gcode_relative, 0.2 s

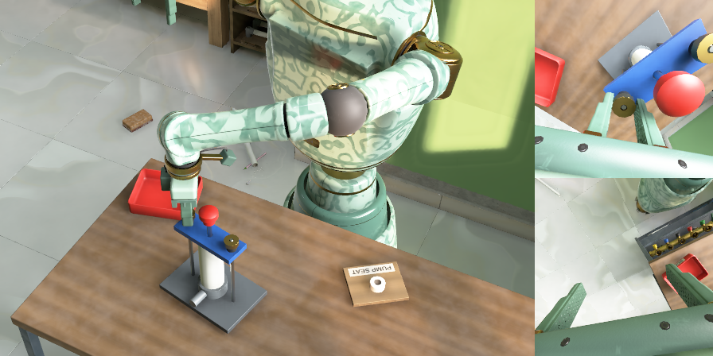R 259 -399 335, 0 0 -100, 0 100 0, 110. L 579 35 207, 1 0 -100, 73 69 1, 29. Base. Camera 1299 878 1394, -53 -47 -70, -67 74 1

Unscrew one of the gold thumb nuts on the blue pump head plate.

T2 G91 G1 X0.0 Y0.0 Z0.0 A0.0 B0.0 C0.0 S24.2
